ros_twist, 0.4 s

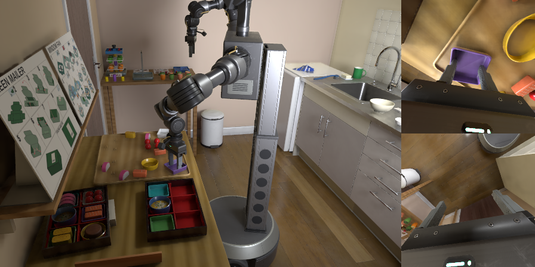R 364 -483 348, 0 0 -100, 0 100 0, 110. L 313 409 26, 0 0 -100, 74 -68 0, 50. Base. Camera 79 1567 753, 9 -90 -43, -99 -11 2

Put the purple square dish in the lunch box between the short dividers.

right_twist: {linear: {x: 0.000, y: 0.000, z: 0.000}, angular: {x: 0.00, y: 0.00, z: 0.00}}
right_gripper: {position: 0.110}
left_twist: {linear: {x: -0.003, y: 0.010, z: 0.060}, angular: {x: 0.00, y: 0.00, z: 0.00}}
left_gripper: {position: 0.052}
cmd_vel: {linear: {x: 0.000, y: 0.000}, angular: {z: 0.000}}
